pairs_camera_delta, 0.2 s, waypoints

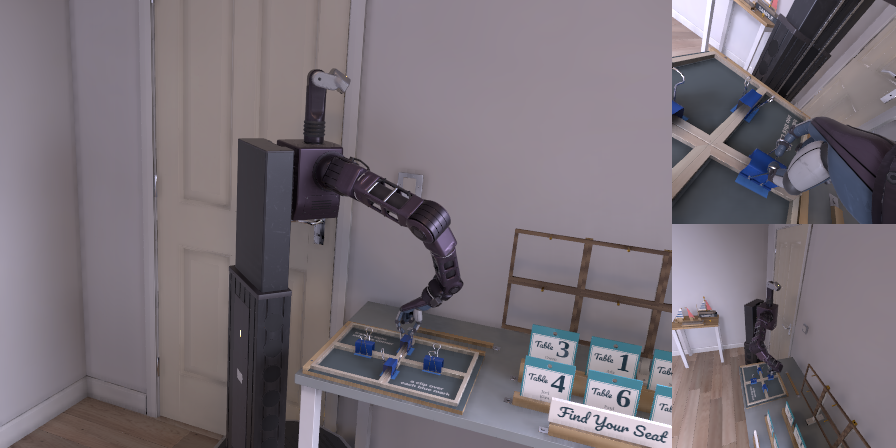R 211 317 1828, -11 98 19, -87 -18 45, 1, tips 19 31 100, 21 53 100, 5 38 53, -8 36 47, -18 35 43. Base. Camera 838, 6 -96 -26

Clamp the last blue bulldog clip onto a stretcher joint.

position x=-1 y=+1 z=-1 rotation rx=-0.1 ry=+0.1 rz=+0.0 grip=+38 thumb thumb_x=+1 thumb_y=-32 thumb_z=+4 index index_x=+0 index_y=+14 index_z=+3 middle middle_x=+0 middle_y=+0 middle_z=+1 ring ring_x=+0 ring_y=+0 ring_z=+0 little little_x=+1 little_y=-1 little_z=+1 | base forward=+0 left=+0 turn_left=+0.0
